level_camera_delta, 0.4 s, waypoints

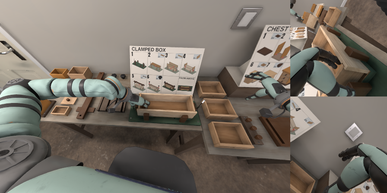R 444 332 280, 4 82 58, 6 -58 82, 81, tips 13 -10 103, 18 89 104, 3 90 105. L -40 453 261, 2 97 23, -100 0 9, 57, tips 13 -5 105, 18 -74 106, 3 -75 106. Base. Head 12 48. Camera 550, -2 81 58, 100 2 0

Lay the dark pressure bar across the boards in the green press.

R500500500t500500500i500500500m500500500 L500490500500500500503t500501500i500500500m500499500 B500500500
